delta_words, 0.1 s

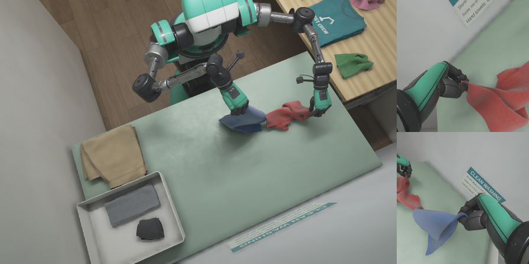R 145 876 365, 14 99 -6, 63 -14 -77, 0, tips 18 45 122, 21 58 126, 4 52 124, -12 49 122, -27 51 109. L 532 1091 424, 3 99 -16, -19 16 97, 0, tips 17 -45 123, 25 -58 127, 4 -53 125, -13 -48 121, -28 -50 110. Base. Camera 1206, -2 96 29, 100 2 0

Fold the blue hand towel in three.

R left 2 up 18 away 2 tipnear 3 ccw 2 tipleft 2t502527485i498478491m501494497r500500500l500500500 L right 8 down 41 away 2 tipaway 1t503471483i494522490m501509496r500500500l500500500 B500500500
